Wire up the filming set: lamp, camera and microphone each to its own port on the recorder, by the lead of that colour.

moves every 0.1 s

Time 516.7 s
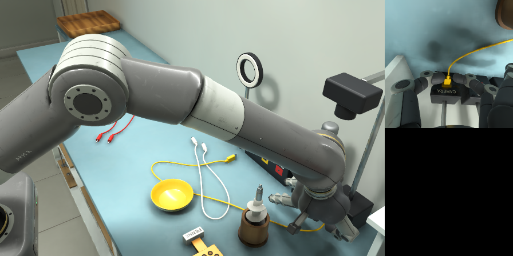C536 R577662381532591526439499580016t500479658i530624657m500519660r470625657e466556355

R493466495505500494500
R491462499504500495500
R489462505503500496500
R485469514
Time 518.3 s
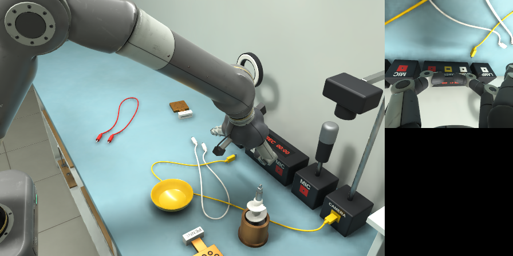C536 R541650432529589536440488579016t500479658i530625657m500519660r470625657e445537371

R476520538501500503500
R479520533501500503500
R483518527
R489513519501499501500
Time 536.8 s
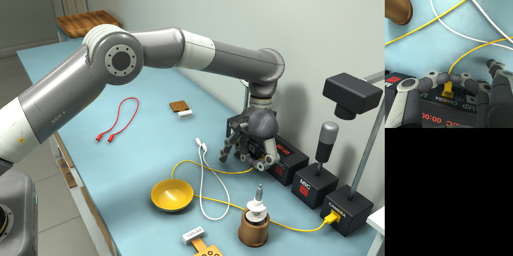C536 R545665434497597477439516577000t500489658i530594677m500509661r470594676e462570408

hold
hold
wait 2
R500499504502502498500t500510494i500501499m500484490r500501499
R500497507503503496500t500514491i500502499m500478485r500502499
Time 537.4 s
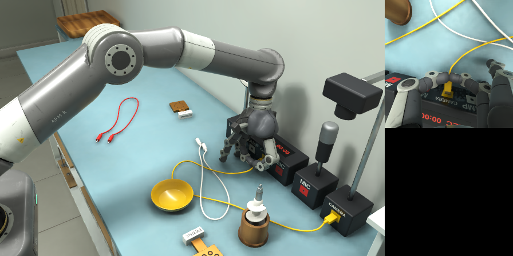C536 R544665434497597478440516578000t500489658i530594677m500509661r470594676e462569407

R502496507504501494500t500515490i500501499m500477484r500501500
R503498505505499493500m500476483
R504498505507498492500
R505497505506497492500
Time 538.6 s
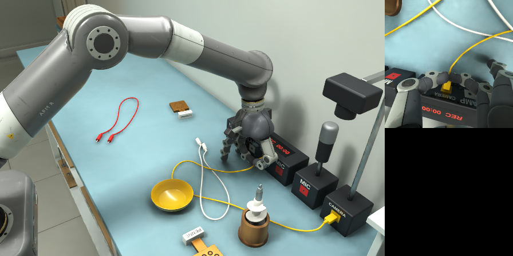C536 R545665436510599487441516579000t500489659i530595676m500509661r470595676e457559404

R499499500t500516489
R498499499t500510492i500507497m500484488r500507496
R498499499t500498497i500520489m500499495r500517491
R497499499t500490500i500523486m500510499r500522486
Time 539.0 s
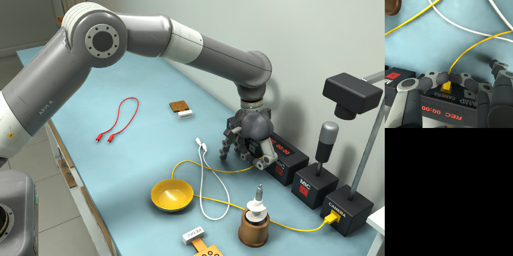C536 R545665436511599488441516579000t500488658i530604672m500509660r470603672e456558403

Rt500489501i500519487m500512500r500520486
R499498499t500490500i500512490r500513490
R500498499t500497500m500503501r500508494
R499496499
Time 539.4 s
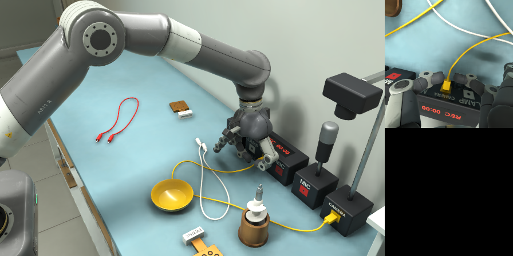C536 R544664436511599488441516579018t500478658i530623658m500520660r470624658e455557403

R497494499t500501500
R492490498500503500500
R487486496500507500500r500502498
R481483494501513501500
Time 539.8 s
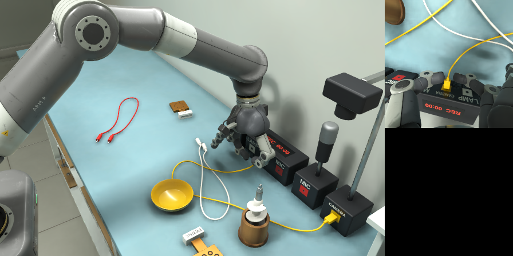C536 R541660434511599488445516582017t500479658i530624657m500519660r470623659e452553402

R477482494501518501500
R477482494501523501500
R478483496501527501500
R480486497501528501500
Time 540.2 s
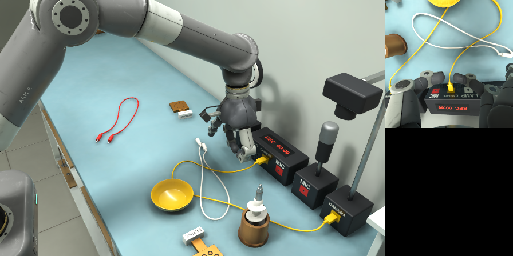C536 R531652432506599487475514596017t500479658i530624657m500519660r470623659e445547401

R482488497501528501500
R484490498501528501500
R485490499501528501500
R486492499501527501500
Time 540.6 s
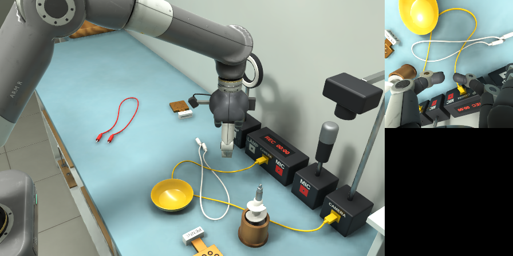C536 R524647431500599488517512598017t500479658i530624657m500519660r470623659e440543401

R487492500501527501500
R488493501501528500500
R489494501501528500500e490496504
R489495501501527500500
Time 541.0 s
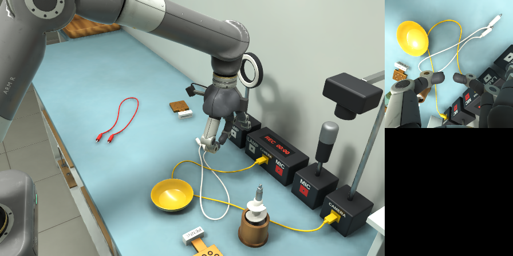C536 R518644432495599491556510582017t500479658i530624657m500519660r470623659e436541402

R490495502501527499500
R490495502501528499500
R490496502501528499500
R491497502501527499500
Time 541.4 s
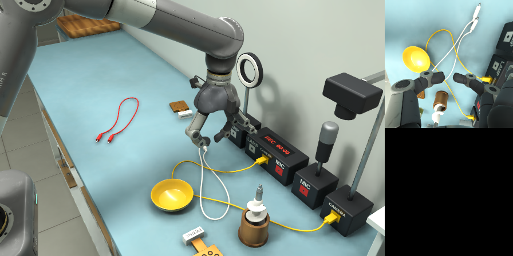C536 R514642433494600495586508551017t500479658i530624657m500519660r470623659e432539402

R491497503501527499500
R492497503501528499500
R493498504501528499500
R493499503500527499500
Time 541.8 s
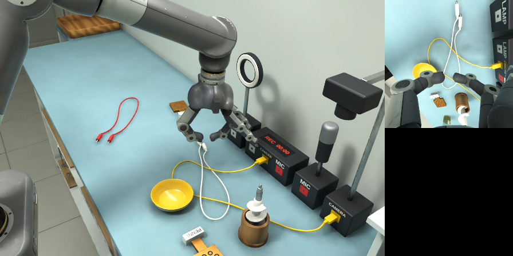C536 R510641434494600499599506511017t500479658i530624657m500519660r470623659e428537402

R493498503500527499500
R493499504500528499500
R494499505500528499500e489500508
R494500505499527499500
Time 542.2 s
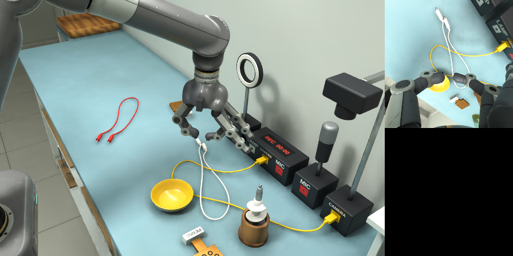C536 R507641436496600501595504469017t500479658i530624657m500519660r470623659e423536404

R494501505499527499500
R496501505499528498500
R496501506499528498500
R495501507499527499500
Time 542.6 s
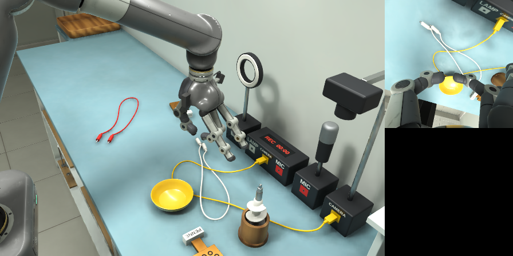C536 R505641439498600500573501432017t500479658i530624657m500519660r470623659e419537408

R496502506499527499500
R497502506499528499500
R497503507499528500500
R498503507499527500500
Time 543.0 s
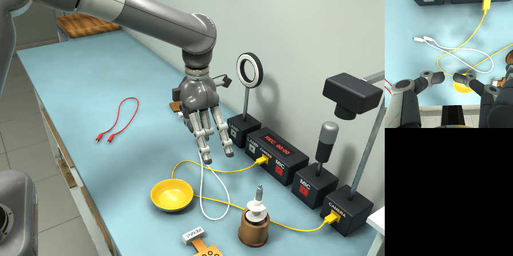C536 R504642441499600499539500408017t500479658i530624657m500519660r470623659e416539413

R499504507499527499500
R498504508498528499500
R499504507498526500500
R500503505499515500500
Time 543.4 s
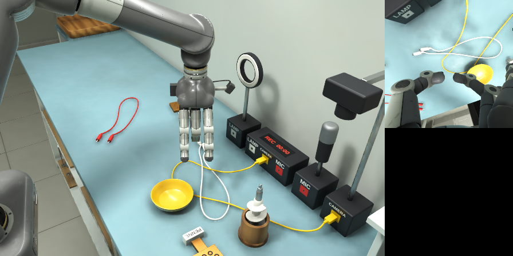C536 R503644445499600497498497400017t500479658i530624657m500519660r470623659e414543419

R500501501500505500500
hold
hold
R500502504500511500500
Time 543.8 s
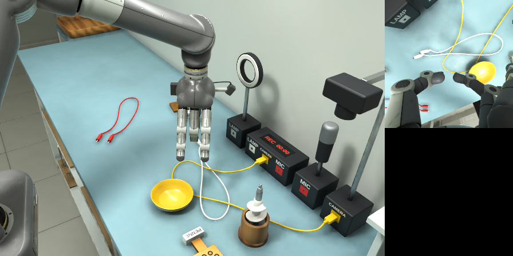C536 R503644445499600497493497400017t500479658i530624657m500519660r470623659e414543420

R500505508499523500500e498514518
R501507510498528501500
R502508510498528501500
R503508509499527500500
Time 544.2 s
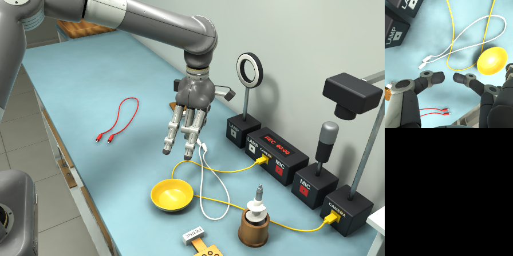C536 R504647449497600496456495410017t500479658i530624657m500519660r470623659e414550428

R504509511499527500500
R505510512499528501500
R507512512499528501500
R508513513499527501500
